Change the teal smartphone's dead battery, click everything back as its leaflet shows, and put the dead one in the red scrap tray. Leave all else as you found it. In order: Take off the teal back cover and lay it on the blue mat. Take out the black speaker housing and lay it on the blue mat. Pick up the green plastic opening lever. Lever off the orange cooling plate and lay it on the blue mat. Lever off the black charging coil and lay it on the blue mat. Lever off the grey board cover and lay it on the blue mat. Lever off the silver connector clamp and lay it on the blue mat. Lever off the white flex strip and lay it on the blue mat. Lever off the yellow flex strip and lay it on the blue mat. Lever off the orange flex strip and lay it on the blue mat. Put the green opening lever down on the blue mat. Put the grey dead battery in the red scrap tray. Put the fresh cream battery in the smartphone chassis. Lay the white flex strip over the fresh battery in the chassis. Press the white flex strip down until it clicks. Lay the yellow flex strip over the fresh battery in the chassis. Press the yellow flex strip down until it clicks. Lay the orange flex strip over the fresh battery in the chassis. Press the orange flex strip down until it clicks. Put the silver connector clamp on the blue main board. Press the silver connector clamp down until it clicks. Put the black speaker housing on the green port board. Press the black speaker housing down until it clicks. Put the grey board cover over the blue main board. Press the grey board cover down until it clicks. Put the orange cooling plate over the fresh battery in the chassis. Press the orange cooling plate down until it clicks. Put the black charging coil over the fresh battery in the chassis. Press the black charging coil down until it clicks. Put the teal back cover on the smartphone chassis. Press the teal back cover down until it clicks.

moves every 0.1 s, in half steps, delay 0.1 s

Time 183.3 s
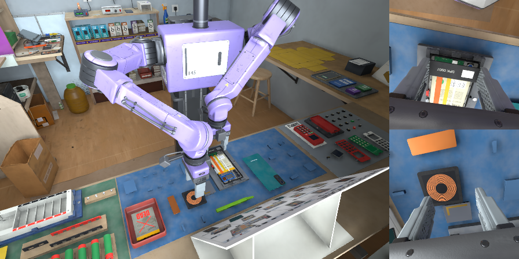C539 R499646358500600500459500591063e430563397 L518648402500600500591500541071e566536440

L500506500
L500508500
L500510500
L499512502
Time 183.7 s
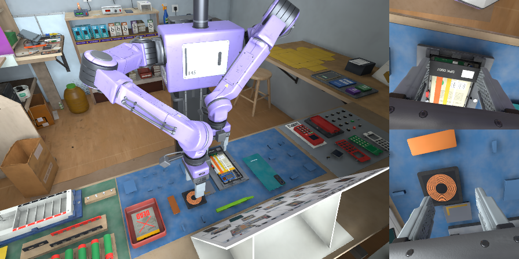C539 R499646358500600500459500591063e430563397 L518649402500600500591500541071e566537440

hold
L499506502500500500510
L500504500500500500507
hold
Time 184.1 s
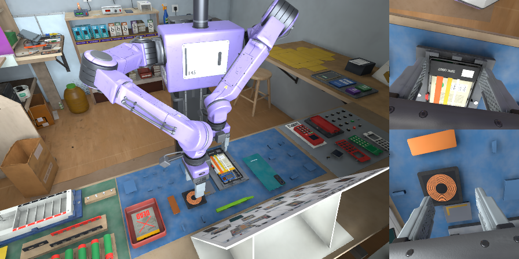C539 R499646358500600500459500591063e430563397 L517651402500600500591500541078e565537440

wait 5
L500498500
L500496500
L500494500
L500492500
